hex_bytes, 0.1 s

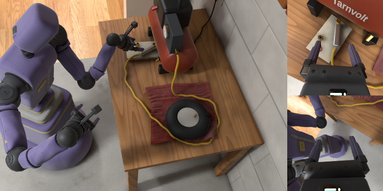R -171 958 476, 21 61 77, 77 38 -51, 68. L 5 1128 954, 61 66 43, 58 -1 -82, 68. Camera 1232, 3 86 50, 100 -3 0

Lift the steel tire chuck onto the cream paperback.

8008008008008008000007F37E676C800800800000
